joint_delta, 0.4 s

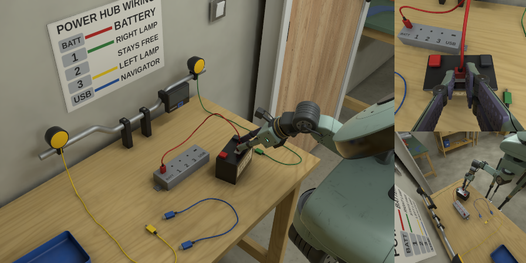R joints 108 79 -57 137 -85 77 15, 595 -182 974, 69 17 -71, 23 -97 -1, 17. Torso joints 590. Camera 19 647 1823, 54 -57 -62, -72 -69 0

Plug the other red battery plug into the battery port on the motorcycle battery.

R495503481498492507502483 T499
